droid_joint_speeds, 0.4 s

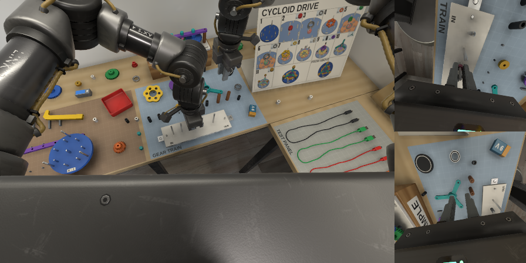R joints 103 5 -126 81 -57 18 -128, 580 -101 121, 0 0 -100, -91 -41 0, 24. L joints 90 -1 -116 104 -65 -6 -59, 410 18 42, 0 0 -100, 95 30 0, 12. Torso joints 776. Base. Camera 111 -1 629, 42 0 -91, -1 -100 0

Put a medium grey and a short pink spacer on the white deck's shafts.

[0.00, 0.00, 0.00, 0.00, 0.00, 0.00, 0.00, 0.78, -0.07, -0.01, -0.04, -0.07, 0.03, -0.04, -0.05, 1.00, 0.000, 0.000, 0.000, 0.000]
